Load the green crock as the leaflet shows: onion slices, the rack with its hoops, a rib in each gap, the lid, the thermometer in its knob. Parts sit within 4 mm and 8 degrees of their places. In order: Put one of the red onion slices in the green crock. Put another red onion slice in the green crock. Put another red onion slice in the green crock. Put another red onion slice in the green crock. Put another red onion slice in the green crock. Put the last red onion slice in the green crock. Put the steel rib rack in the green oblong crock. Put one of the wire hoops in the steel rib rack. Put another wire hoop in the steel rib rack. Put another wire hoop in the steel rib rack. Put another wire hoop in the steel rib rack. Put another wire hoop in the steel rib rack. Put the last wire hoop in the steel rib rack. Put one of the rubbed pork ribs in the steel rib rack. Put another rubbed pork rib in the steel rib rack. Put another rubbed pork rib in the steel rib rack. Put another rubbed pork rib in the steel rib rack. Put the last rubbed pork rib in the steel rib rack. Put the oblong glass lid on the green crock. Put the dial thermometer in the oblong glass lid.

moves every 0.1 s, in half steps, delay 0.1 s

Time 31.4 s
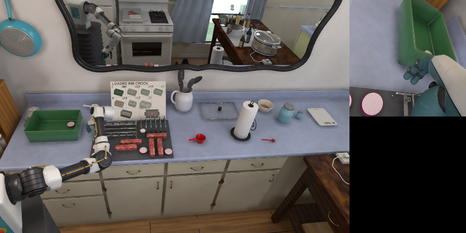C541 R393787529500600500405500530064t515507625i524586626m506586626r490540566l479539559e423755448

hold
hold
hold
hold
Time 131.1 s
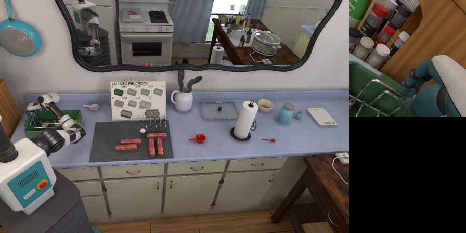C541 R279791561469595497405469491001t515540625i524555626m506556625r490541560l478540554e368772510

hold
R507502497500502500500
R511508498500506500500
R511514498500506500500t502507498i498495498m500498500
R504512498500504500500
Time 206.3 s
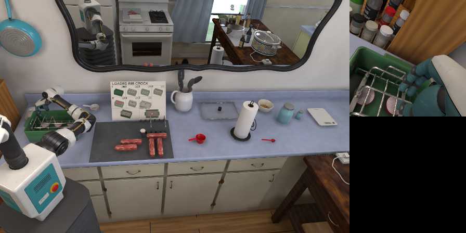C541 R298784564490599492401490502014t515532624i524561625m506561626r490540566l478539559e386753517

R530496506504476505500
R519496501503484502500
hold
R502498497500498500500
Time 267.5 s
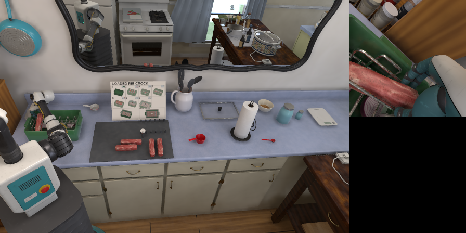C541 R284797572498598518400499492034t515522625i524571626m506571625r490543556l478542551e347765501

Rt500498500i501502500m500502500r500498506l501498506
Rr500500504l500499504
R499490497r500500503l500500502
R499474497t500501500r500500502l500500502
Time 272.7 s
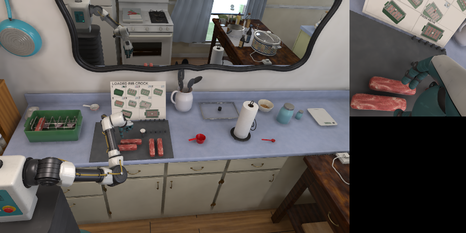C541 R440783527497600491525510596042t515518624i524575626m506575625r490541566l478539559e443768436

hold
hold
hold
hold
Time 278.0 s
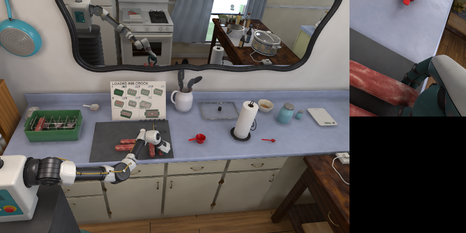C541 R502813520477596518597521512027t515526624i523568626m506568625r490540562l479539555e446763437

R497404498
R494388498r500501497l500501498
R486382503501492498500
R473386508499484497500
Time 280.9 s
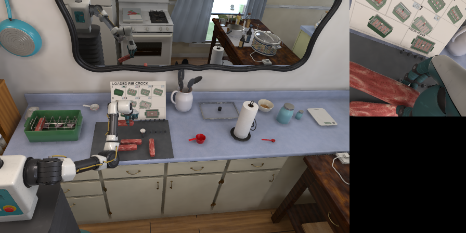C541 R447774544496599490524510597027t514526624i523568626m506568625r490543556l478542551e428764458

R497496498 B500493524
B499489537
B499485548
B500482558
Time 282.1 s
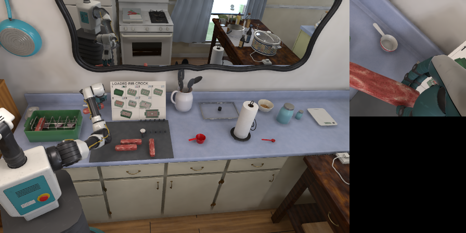C541 R385774583501599490476510597027t514526624i523568626m506568625r490543556l478542551e409764499

B500483556
B500486546
B500490534
B500494521
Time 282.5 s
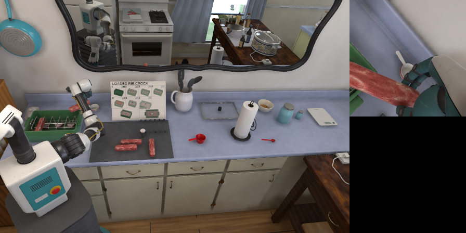C541 R361774590503599490461510591027t514526624i523568626m506568625r490543556l478542551e399764510

hold
hold
hold
hold
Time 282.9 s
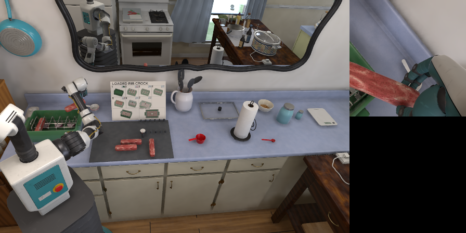C541 R355774590503599490457510590027t514526624i523568626m506568625r490543556l478542551e396764512

hold
hold
hold
hold
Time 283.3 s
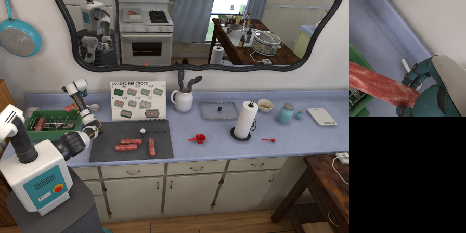C541 R355774590503599490457511590027t514526624i523568626m506568625r490543556l478542551e396764512

R496494495500498500500
R484494491502490501500
R467496487504482501500
R450494480507472500500
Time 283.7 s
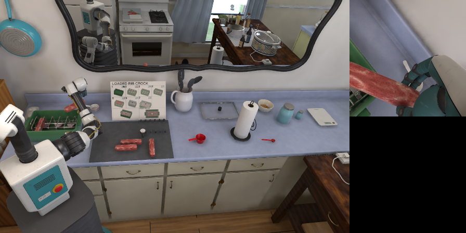C541 R353774590504600491454510588027t514526624i523568626m506568625r490543556l478542551e396764512

R438494477507464500500
R432494475507460500500
R434496476507460500500
R434496476509460501500
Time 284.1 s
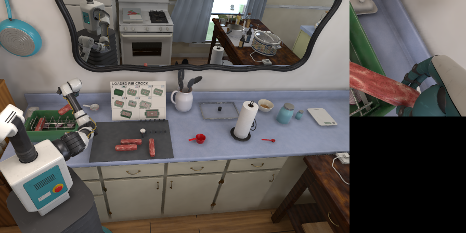C541 R342774586506600497434506575027t513526624i523568626m506568625r490543556l478542551e389766511

R434494476508460503500
R434494476508460503500
R434494476507460500500
R432494475509460501500
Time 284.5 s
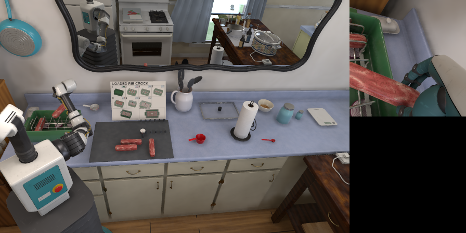C541 R327774582505600505414502551027t513526624i523568626m506568625r490543556l478542551e378766509

R432496475509460501500
R434496476509460501500
R434496476507460500500
R434494476507460500500t505534487
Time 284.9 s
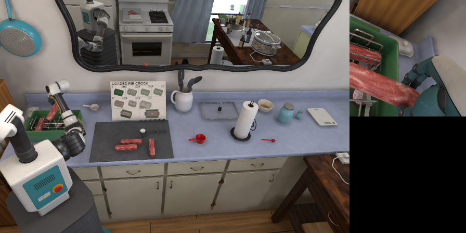C541 R313774578502599512403499526027t513526624i523568626m506568625r490543556l478542551e369763507

R434496476507460500500
R435498474509460501500
R438508477509462501500
R458542483504474501500
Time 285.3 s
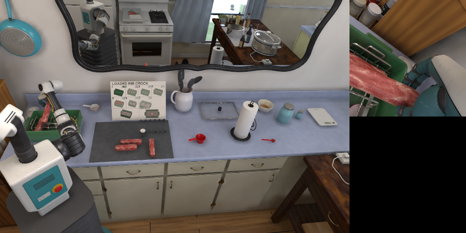C541 R302775575499599517400499502027t514526624i523568626m506568625r490543556l478542551e362760506

R478578490502486501500
R493592493
R498580496
R499554497
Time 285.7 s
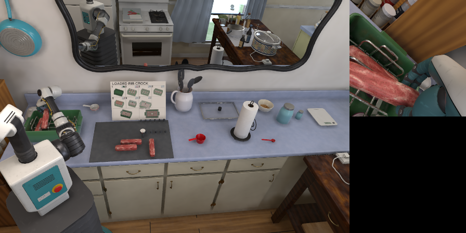C541 R297790574497598518400498492027t514526624i523568626m506568625r490543556l478542551e360762504

R501534496
R501516496
hold
hold
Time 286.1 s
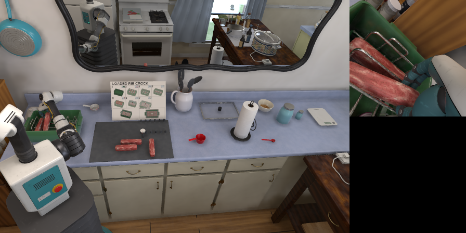C541 R297797574497598518400498492027t514526624i523568626m506568625r490543556l478542551e361765502

hold
R501496498501500498500t501518495i499489497m500491497
Rt499500500i500499500m500499500
R501496496t500498500i500502500m500502500
Rt500497500i500504500m500504500
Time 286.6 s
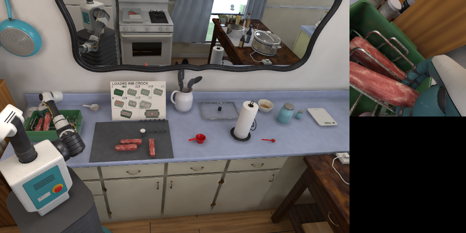C541 R297797574497598519400499492030t514523625i523568626m506569625r490543556l478542551e360765502

Rt501493500i500508500m500508500r500499502l500499501
Rt501494500i500506500m500506500r500497503l501498505
Rt501497500i500503500m500502500r500498506l500499504
Ri501500500r500499504l501498504
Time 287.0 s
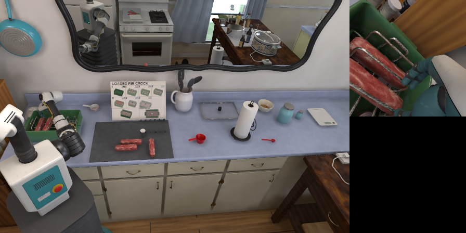C541 R297797574497598518400499492043t515518624i523575626m506576625r490540558l478540554e360765502

R499488497t500501500l501499504
R499474497r500500502l501499504
R499458497r500500502
R501446496r500500502
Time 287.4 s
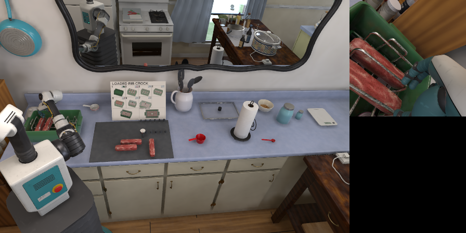C541 R297795574497598518400499492042t515518624i524575626m506575625r490540562l479539558e360765502

R516444491497498501500r500500502
R545448485491496499500r500500502
R574460478487492498500r500500502
R594478473485490497500
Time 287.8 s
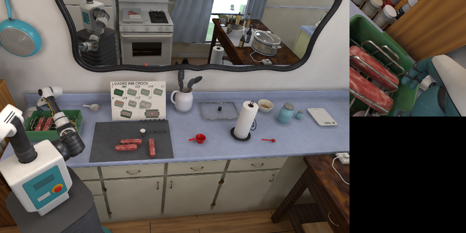C541 R300785573497599516400499491042t515518624i524575626m506575625r490540565l479539559e362763505

R601492470483490496500
R605498468481490496500
R593498472482490497500
R572496477485492497500
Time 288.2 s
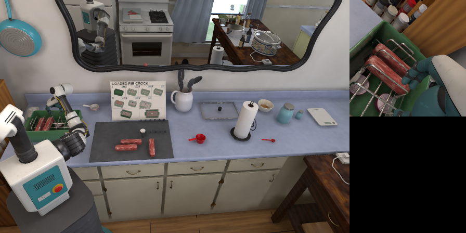C541 R319783567499600506401500485042t515518624i524575626m506575625r490540566l479539559e379767508

R546496483489494498500
R522498489
hold
hold
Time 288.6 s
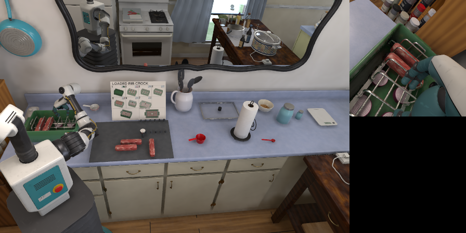C541 R330783564500600499402500481042t515518624i524575626m506575625r490540566l479539559e390767510

R499496497
R496496495t500495500i500506500m501506500
R476494486500502507500t500483500i500518500m501517500
R451494473498502513500t500477500i500523500m500523500
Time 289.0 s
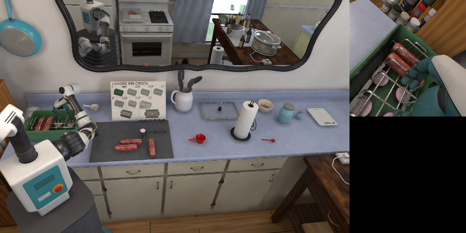C541 R330783564500600499402500481044t515517624i524576626m506577625r490540566l479539559e390767510

R422494458498504520500
R404494448497504525500
R393494443495504528500
R393494443495504528500
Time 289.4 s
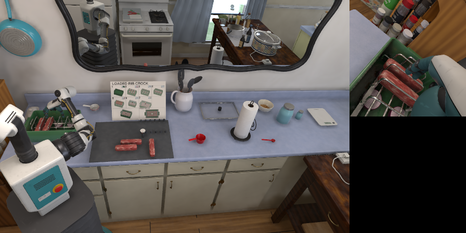C541 R316782557488599497402487483089t515495624i524599626m506599625r490540566l479539559e385771506

R395496444497506529500
R395496444497506529500
R394494446497506529500
R398496447498504528500
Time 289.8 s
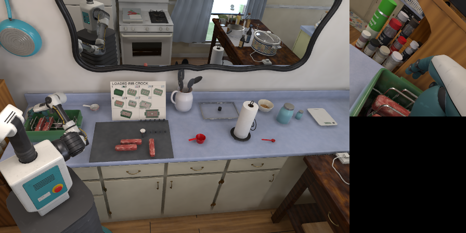C541 R294782547469595495406468487090t515494624i524599626m506599625r490540566l479539559e375778498

R419506456500504522500
R446514470500502514500
R473512483499502509500
hold
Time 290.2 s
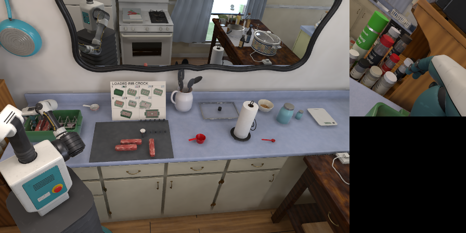C541 R277783539455589495411455490090t515494624i524599626m506599625r490540566l479539559e365781489

hold
hold
R499518497
R498544496503500499500
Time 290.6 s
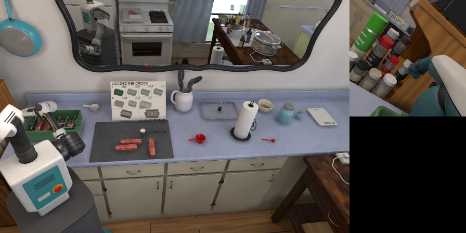C541 R276784538453588494412453491090t515494624i524599626m506599625r490540566l479539559e365782488

R499566494
R501570496
R501558498
R501540498
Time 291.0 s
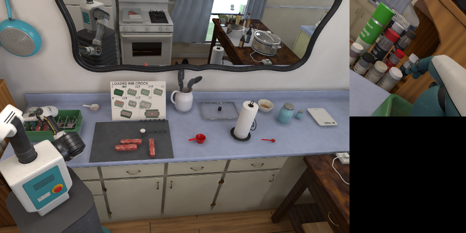C541 R276797538454588495412453490090t515494624i524599626m506599625r490540566l479539559e367785485

R500522500
R499510502
R498502506
R498496506
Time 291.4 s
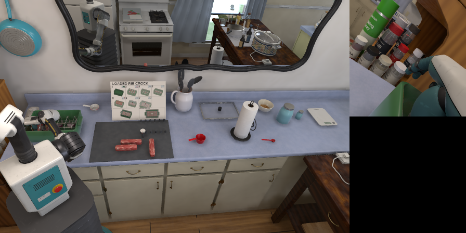C541 R276802539453588495412453490090t515494624i524599626m506599625r490540566l479539559e367785485

R499494504
hold
R502488494
R502478489
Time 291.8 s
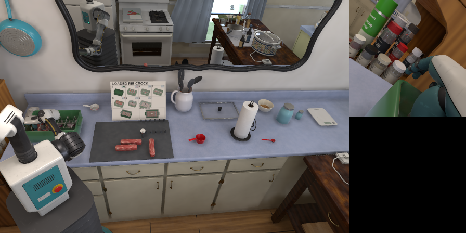C541 R275802540453588495412453490090t515494624i524599626m506599625r490540566l479539559e367784486

R500456490
R499436494
R499420497
R501420496
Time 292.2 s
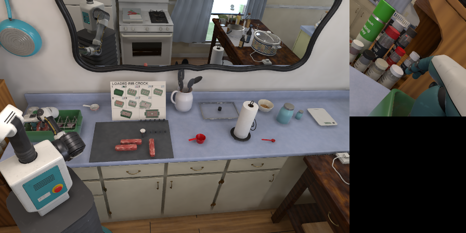C541 R276794539453588495412453490090t515494624i524599626m506599625r490540566l479539559e366784486

R501430496
R501446496
R499468497
R499484497
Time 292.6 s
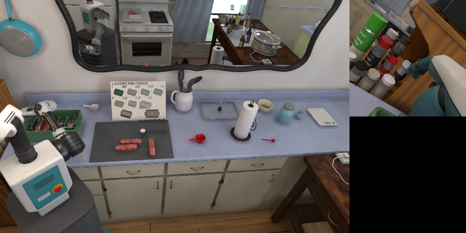C541 R276781539453588495412453490090t515494624i524599626m506599625r490540566l479539559e364780489

hold
hold
R506498519500506500500
R511498544500514500500
R518498573502522501500
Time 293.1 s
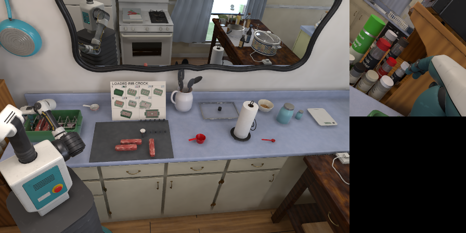C541 R276780540453588496412453491090t515494624i524599626m506599625r490540566l479539559e364780489

R519498589502528501500
R522498598500530500500
R521500600500532500500
R521498600502532501500
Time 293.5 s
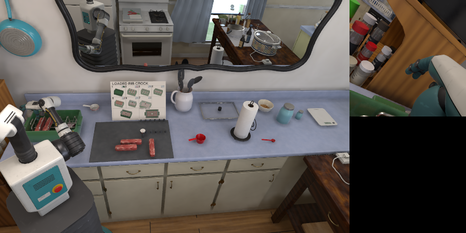C541 R280780557453588503412453506090t515494624i524599626m506599625r490540566l479539559e367776495

R521500600502532501500
R522498598500532500500
R521500592500530500500
R516506572503524499500
